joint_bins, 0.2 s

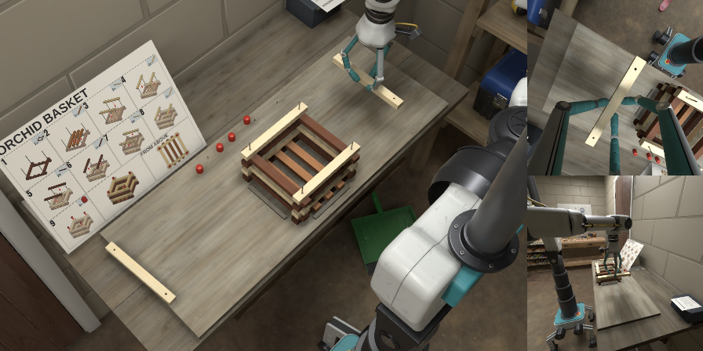R joints 80 79 -82 107 -93 89 119, 426 -383 172, 0 0 -100, 2 100 0, 26, tips 0 -19 199, 17 9 200, -17 9 199. Torso joints 459. Base. Camera -75 430 1264, 38 -36 -85, -70 -71 -1

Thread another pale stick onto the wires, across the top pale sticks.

129 111 132 141 127 134 157 17 128 128 128 128 128 128 128 128 128 128 128 128 128
